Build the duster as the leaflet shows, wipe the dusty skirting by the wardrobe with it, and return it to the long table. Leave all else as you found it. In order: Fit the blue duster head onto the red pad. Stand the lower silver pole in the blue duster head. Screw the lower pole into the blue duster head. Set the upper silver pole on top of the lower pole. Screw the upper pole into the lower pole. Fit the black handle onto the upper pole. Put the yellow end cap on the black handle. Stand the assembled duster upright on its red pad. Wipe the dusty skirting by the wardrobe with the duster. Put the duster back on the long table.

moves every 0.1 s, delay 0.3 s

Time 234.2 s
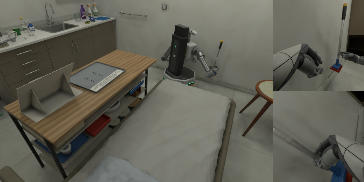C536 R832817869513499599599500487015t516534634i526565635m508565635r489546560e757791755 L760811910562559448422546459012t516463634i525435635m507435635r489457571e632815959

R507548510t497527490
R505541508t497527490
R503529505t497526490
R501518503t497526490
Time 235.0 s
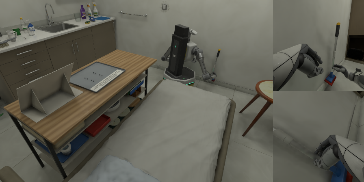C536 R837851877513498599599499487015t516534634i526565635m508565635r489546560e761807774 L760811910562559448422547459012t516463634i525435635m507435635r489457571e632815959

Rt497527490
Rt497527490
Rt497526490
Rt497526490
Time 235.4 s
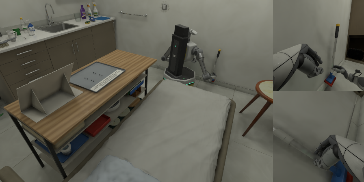C536 R837852877512498599599499488015t516534634i526565635m508565634r489546560e762807774 L760811910562559448422547459012t516463634i525435635m507435635r489457571e632815959

R501500499t498526490
R507500496t498527490
R515500491t498527490
R525500484t498527489
R533500479t498527489
R538500477t498527489
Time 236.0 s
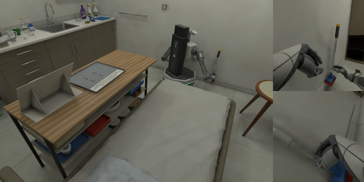C536 R839852876512498599599499488015t516533634i526565635m508565634r489546560e764806774 L760811910562559448422547459012t516463634i525435635m507435635r489457571e632815959

R539500476t498528489m498487494
R539500476t499530489i497488496
R540500475t499530488m498486493
R540500476t499530488
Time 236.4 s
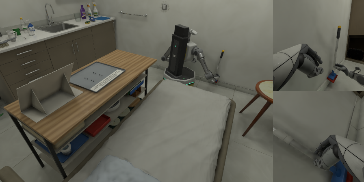C536 R852852867512498599599499488015t516533634i526565635m508565634r489546560e774801774 L760811910562559448422547459012t516463634i525435635m507435635r489457571e632815959

R540500475t499529489m499487494
R539500475t499529489
R539501476t498529489
R538501477t498528489
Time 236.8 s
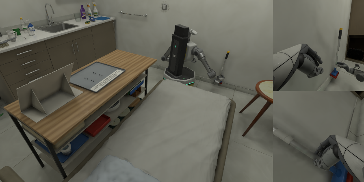C536 R869852857512498599599499488015t516533634i525565635m507564634r489546560e784797778 L760811910562559448422547459012t516463634i525435635m507435635r489457571e632815959

R534500479t498528489
R526500484t498528490i499489496
R517500490t498528489m499488494
R509500495t498528490
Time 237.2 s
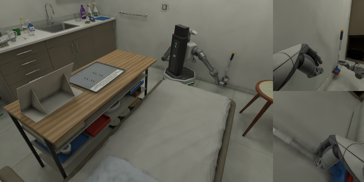C536 R884852847512498599599499488015t516533634i525564635m507564634r489546560e793796788 L760811910562559448422547459012t516463634i525435635m507435635r489457571e632815959

Rt498527490i498490496
Rt498527490m499488495
Rt498527490
Rt498529489i498489496 B501498500
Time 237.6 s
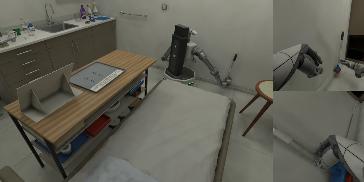C536 R890852844512498599599499488015t516533634i526564635m507564634r489546560e796797793 L760811909562559448422547459012t516463634i525435635m507435635r489457571e632815959

Rt498529489m500488494 B505492500
Rt498529489 B510482500
Rt498528489 B517471500
Rt498528489i498490496 B522462500
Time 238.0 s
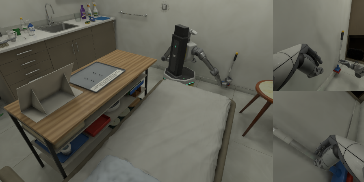C536 R891852844512498599599499488015t516533634i526564635m506564635r489546560e797797792 L760811909562559448422547459012t516463634i525435635m507435635r489457571e633815959

Rt498528489 B527454500
Rt498528490 B530448500
Rt498528489i498489496 B532443500
Rt498529489 B533442499
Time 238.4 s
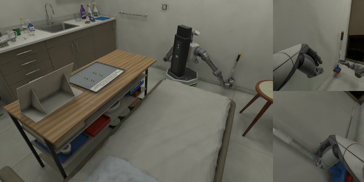C536 R904852836512498599599499488015t516533634i526564635m508564634r489546560e812797783 L773811901562559448422547459012t516463634i525435635m507435635r489457571e648815950

Rt498529489 B533443499
Rt498529489 B532446500
Rt498528489 B529451500
Rt498529489 B525457500
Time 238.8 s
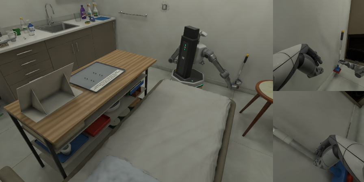C536 R927852821513498599599499487015t516533634i526564635m508564634r489546560e835797768 L796811887562559448422547459012t516463634i525435635m507435635r489457571e671815935

Rt498529489 B519466500
Rt498529489 B513476500
Rt498528489 B507487500
Rt498529489 B504494500
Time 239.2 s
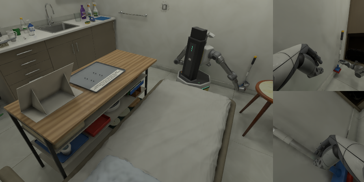C536 R947852809512498599599499488015t516533634i526564635m508564634r489546560e854797757 L816811875562559448422546459012t516463634i525435635m507435635r489457571e689815924

Rt498529489 B506491500
Rt498529488 B512481500
Rt498529489 B518469500
Rt498529489 B524459500
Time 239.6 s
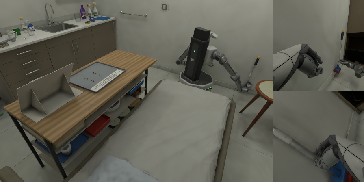C536 R952852805512498599599499488015t516533634i526564635m508564634r489546560e858797754 L821811871562559448422547459012t516463634i525435635m507435635r489457571e694815921

Rt498529488 B528452500
Rt498529488 B531447500
Rt498529488 B533443500
Rt499530488m498487494 B534442500
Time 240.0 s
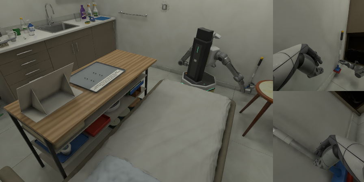C536 R965852797513498599599499487015t516533634i526564635m508564634r489546560e874797745 L835811863562559448422547459012t516463634i525435635m507435635r489457571e710815911

Rt499530488i498488496 B534443500
Rt499531488 B531447500
Rt499531488 B528452500
Rt499530489 B524459500
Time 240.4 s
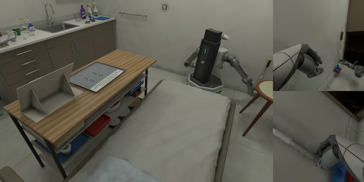C536 R989852783512498599599499488015t516533634i526564635m507564634r489546560e898797730 L858811848562559448422547459012t516463634i525435635m507435635r489457571e734815897

Rt498529489i498489496 B519468500
Rt498528490m500488495 B513478500
Rt498527490i498490496m500489495 B506489500
Rt498527490 B499501500
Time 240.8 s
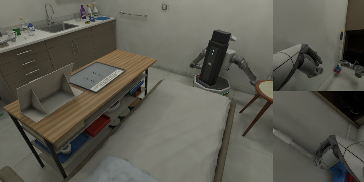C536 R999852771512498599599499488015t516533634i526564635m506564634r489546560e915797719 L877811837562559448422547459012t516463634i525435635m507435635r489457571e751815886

Rt498526491i498491497m499490496 B492513500
Rt498527490i498490496m499489495 B486525499
Rt498528489i498488496m499487494 B480535499
Rt498528489i498487495 B475544500
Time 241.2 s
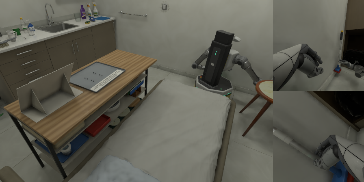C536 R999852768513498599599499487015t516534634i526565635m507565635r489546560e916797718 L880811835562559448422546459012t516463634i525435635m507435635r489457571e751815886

Rt498528489m499486493 B471551500
Rt498528489 B468555499
Rt498528489 B467556499
Rt498529489 B468554499
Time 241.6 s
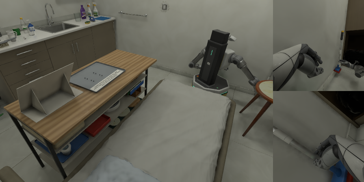C536 R996852778513498599599499487015t516534634i526565635m508565635r489546560e899797729 L865811844562559448422547459012t516463634i525435635m507435635r489457571e735815896

Rt498529488 B471550500
Rt498529489 B474545499
Rt498529489 B479536499
Rt498529488 B485526500
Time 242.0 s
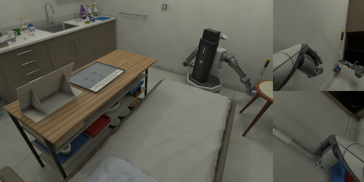C536 R973852791513498599599499487015t516534634i526565635m508565635r489546560e876797743 L843811858562559448421547459012t516463634i525435635m507435635r489457571e712815910

Rt498529489 B492514500
Rt498528489
Rt498528489
Rt498528489i498488496
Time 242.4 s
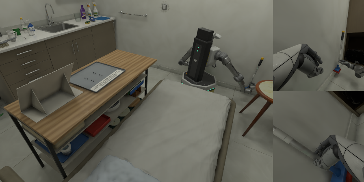C536 R959852800513498599599499487015t516534634i526565635m508565635r489546560e864797750 L829811867562559448421547459012t516463634i525435635m507435635r489457571e701815918

Rt499528489m498487494
Rt499528489
Rt499528489
Rt499528489
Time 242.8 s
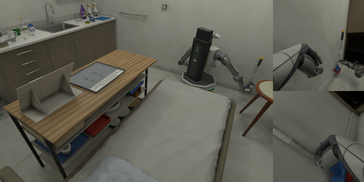C536 R959852800513498599599499487015t516534634i526565635m508565634r489546560e864797750 L829811867562559448421547459012t516463634i525435635m507435635r489457571e701815918

Rt499528489
Rt499528489
Rt499528489
R500498500t499527490
Rt499527490e496505502
Rt499527490e491511504
Rt499527490e490513506
Rt499527490e491512507
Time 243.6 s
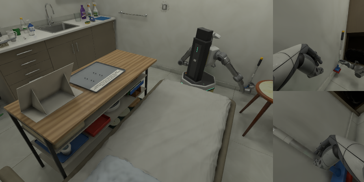C536 R959852800513498599599499487015t516534634i526565635m507565635r489546560e864797750 L829811867562559448421547459012t516463634i525435635m507435635r489457571e701815918

Rt499527490i498489496e492511508
R498495498t499527490
R497489496t499527490
R496478494499500500500t499527490
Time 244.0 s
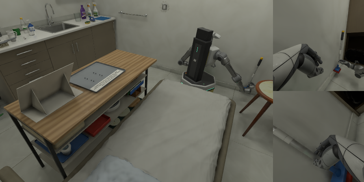C536 R959852800513499599599499487015t516534634i526565635m507565635r489546560e860802752 L829811867562559448421547459012t516463634i525435635m507435635r489457571e701815918

R495467492t499527490
R494455492499501501500t499527490
R495448494t499527490
R494443495500502500500t499527490
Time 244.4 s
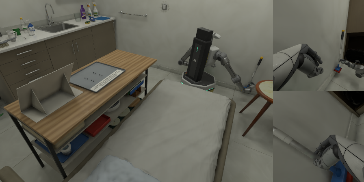C536 R958847798513500599599500487015t516534634i526565635m507565635r489546560e855799741 L829811867562559448421547459012t516463634i525435635m507435635r489457571e701815918

R494442496501503499500t499527490
R493441495501505499500t499527490e472498478
R492441494501507499500t499527490
R490442493501509500500t499527490
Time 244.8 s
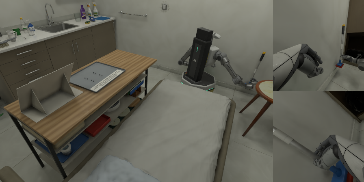C536 R956826795516501599599501484015t516534634i526565635m507565634r489546560e846792724 L829811867562559448421547459012t516463634i525435635m507435635r489457571e701815918

R490442492501510499500t499527490
R490442491501510499500t499527490
R489442490501510499500t499527490
R489442490501510499500t499527490
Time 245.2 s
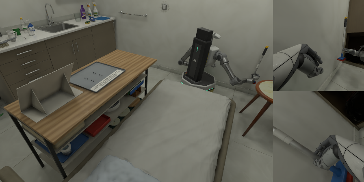C536 R953802792527501596596501473015t516534634i526565635m507565635r489546560e832797721 L829811867562559448421547459012t516463634i525435635m507435635r489457571e701815918

R488444489501510499500t499527490
R488444489501510499500t499527490e498508509
R488444489501510499500t499527490e504503506
R488443490500510499500t499527490e510500505
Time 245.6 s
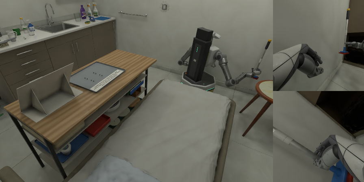C536 R949778787542501591591500458015t516534634i526565635m507565635r489546560e825805726 L829811867562559448421547459012t516463634i525435635m507435635r489457571e701815918

R488443490500509500500t499527490
R488444490501509500500t499527490
R488444489501510499500t499527490
R487444489500510499500t499527490e526484495
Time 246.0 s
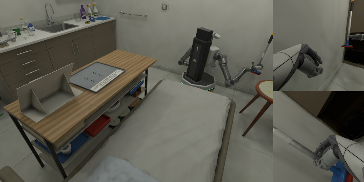C536 R945756782555501584584500445015t516534634i526565635m507565635r489546560e829804727 L829811867562559448421547459012t516463634i525435635m507435635r489457571e701815918

R487443489500510499500t499527490e529476490
R488444489500510499500t499527490e530471489
R488444489500510499500t499527490e532466489
R487444489500510500500t499527490e532461488
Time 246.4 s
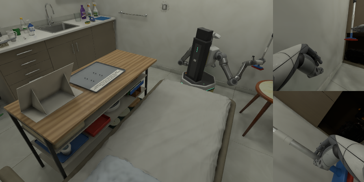C536 R940733776566501575575500434015t516534634i526565635m507565634r489546560e839797725 L829811867562559448421547459012t516463634i525435635m507435635r489457571e701815918

R487443489500510500500t499527490e532457488
R487443488500510499500t499527490e529452489
R487444488500510499500t499527490e526448489
R487444489500510500500t499527490e524445490
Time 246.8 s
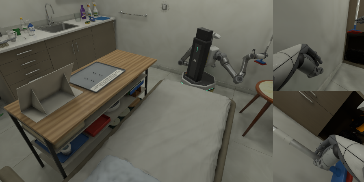C536 R935710771577500564564500423015t516534634i526565635m507565635r489546560e852781720 L829811867562559448421547459012t516463634i525435635m507435635r489457571e701815918

R487444489500510500500t499527490e520442491
R487443489500510500500t499527490e514439490
R488443489500510500500t499527490e504434487
R488444489500510499500t499527490e497433488
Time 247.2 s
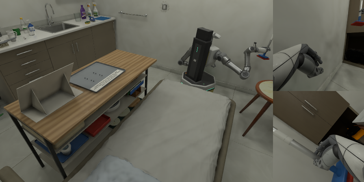C536 R931687765585500552552500415015t516534634i526565635m507565635r489546560e862758716 L829811867562559448421547459012t516463634i525435635m507435635r489457571e701815917

R488444489500510499500t499527490
R490452491500509500500t499527490
R491462494500507500500t499527490
R494476496500505499500t499527490
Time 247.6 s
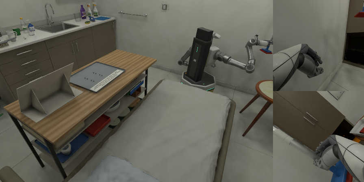C536 R926664760592500539539500408015t516534634i526565635m507565635r489546560e862731711 L829811867562559448421547459012t516463634i525435635m507435635r489457571e701815918

R497488498t499527490
R498495500t499527490i497488496
Rt499527490
Rt499527490
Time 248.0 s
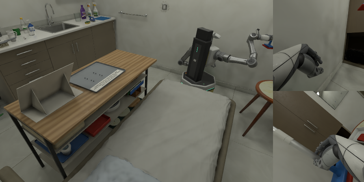C536 R924651757595500531531500405015t516534634i526565635m507565635r489546560e859718711 L829811867562559448421547459012t516463634i525435635m507435635r489457571e701815918

Rt499527489
Rt499527489
Rt499527489
Rt499528489i499487495
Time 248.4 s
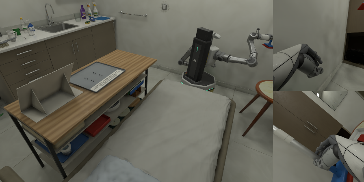C536 R924650757595500531531500405015t516534634i525565635m507565634r489546560e859718711 L829811867562559448421547459012t516463634i525435635m507435635r489457571e701815918

Rt499528489
Rt499528489
Rt499528489
Rt499528489
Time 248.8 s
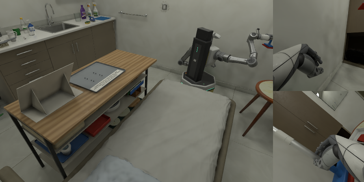C536 R924651757595500531531500405015t516534634i526565635m507565634r489546560e859718711 L829811867562559448421547459012t516463634i525435635m507435635r489457571e701815918

Rt499528489
Rt499528489
Rt499528489
Rt499528489
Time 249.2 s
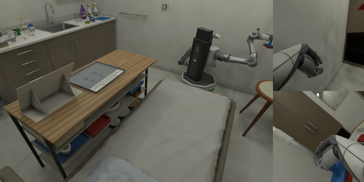C536 R924651757595500531531500405015t516534634i526565635m507565635r489546560e859718711 L829811867562559448421547459012t516463634i525435635m507435635r489457571e701815918

Rt499527489
Rt499527489
Rt499528489
Rt499528489
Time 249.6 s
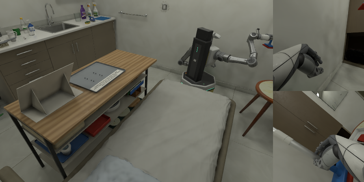C536 R924651757595500531531500405015t516534634i526565635m507565635r489546560e859718711 L829811867562559448421547459012t516463634i525435635m507435635r489457571e701815918

Rt500528489
Rt500528489
Rt500528489
Rt500528489
